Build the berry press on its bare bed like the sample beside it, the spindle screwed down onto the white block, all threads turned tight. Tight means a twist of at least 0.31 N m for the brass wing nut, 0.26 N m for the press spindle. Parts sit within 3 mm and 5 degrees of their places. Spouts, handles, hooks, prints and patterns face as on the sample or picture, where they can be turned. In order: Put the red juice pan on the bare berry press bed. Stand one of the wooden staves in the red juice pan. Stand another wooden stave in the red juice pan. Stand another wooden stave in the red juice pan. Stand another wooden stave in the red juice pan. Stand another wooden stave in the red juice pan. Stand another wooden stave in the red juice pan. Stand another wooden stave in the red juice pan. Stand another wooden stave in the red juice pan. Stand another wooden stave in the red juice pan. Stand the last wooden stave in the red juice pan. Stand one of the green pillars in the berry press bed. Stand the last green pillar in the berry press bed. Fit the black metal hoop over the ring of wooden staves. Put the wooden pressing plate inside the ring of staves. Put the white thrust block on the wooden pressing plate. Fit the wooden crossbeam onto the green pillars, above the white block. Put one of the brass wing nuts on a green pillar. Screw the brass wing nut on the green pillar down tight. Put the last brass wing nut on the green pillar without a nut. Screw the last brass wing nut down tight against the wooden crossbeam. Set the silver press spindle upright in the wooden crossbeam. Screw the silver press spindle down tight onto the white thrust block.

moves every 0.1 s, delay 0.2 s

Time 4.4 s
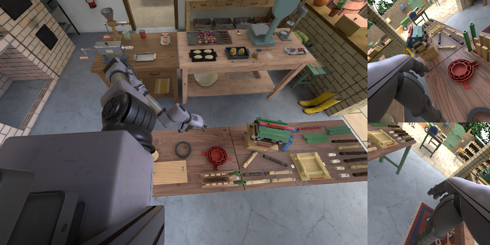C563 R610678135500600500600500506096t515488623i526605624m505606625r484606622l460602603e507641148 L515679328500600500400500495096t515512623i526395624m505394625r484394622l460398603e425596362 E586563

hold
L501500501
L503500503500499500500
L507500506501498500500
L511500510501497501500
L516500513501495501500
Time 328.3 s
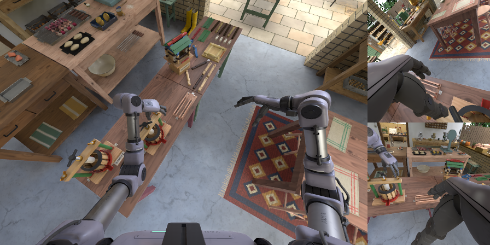C569 R571631312458587474448500585096t515488623i526605624m505606625r484606622l460602603e617621230 L457668327500600501406500467081t520500626i525404626m505403626r489460566l473462559e444642246 E500569

L494494498498497499500
L488487495496494497500
L480478492493489494500
L473471489490484492500
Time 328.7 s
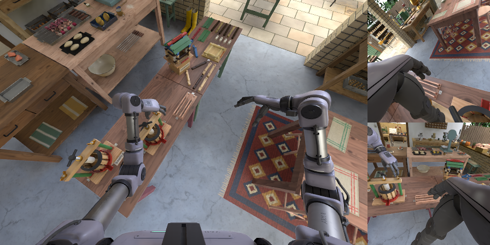C569 R571630312458587474448500585096t515488623i526605624m505606625r484606622l460602603e617621230 L455666326501600499407500464085t515503625i525404626m505403626r489460566l473462559e441643246 E500569

L467465486488481490500
L464461484487478489500
L462460483486477489500
L464461484486478488500
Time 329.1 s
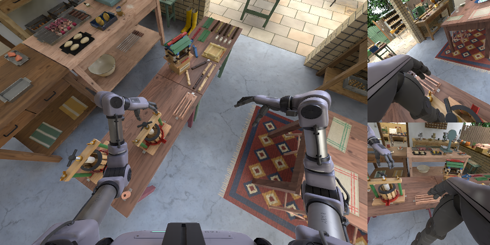C569 R571630312458587474448500585096t515488623i526605624m505606625r484606622l460602603e617621230 L443652321515598486419504441085t515503624i525404626m505403626r489460566l473462559e417640242 E500569

L468465486487481489500
L473470488490484491500
L481479491493488494500
L488487494495493496500
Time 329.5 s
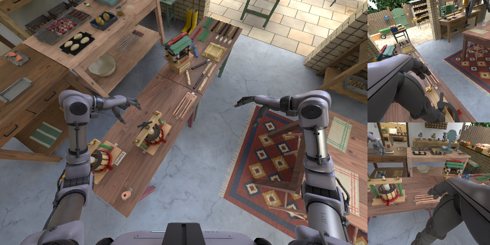C569 R571630312458587474448500586096t515488623i526605624m505606625r484606622l460602603e617621230 L430636314536590476441502419085t515503624i525404626m505403626r489460566l473462559e387627232 E500569

L495494497
hold
L500500500
hold
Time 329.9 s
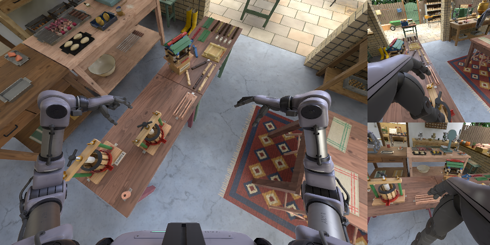C569 R571631312458587474448500585096t515488623i526605624m505606625r484606622l460602603e617621230 L425631311542587475449500414085t515503624i525404626m505403626r489460566l473462559e380621229 E500569

hold
hold
hold
hold
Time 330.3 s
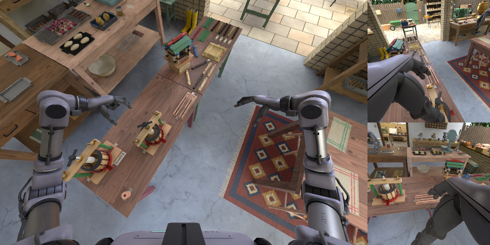C569 R571630312458587474448500585096t515488623i526605624m505606625r484606622l460602603e617621230 L425631311542587475449500414085t515503624i525404626m505403626r489460566l473462559e380621229 E500569

hold
hold
hold
hold
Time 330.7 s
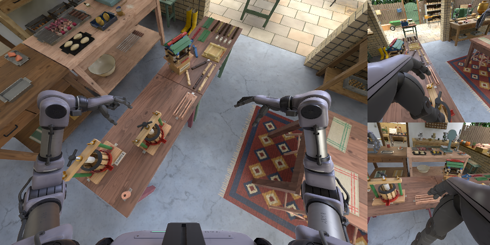C569 R571630312458587474448500585096t515488623i526605624m505606625r484606622l460602603e617621230 L425631311542587475449500414085t515503624i525404626m505403626r489460566l473462559e380621229 E500569

done
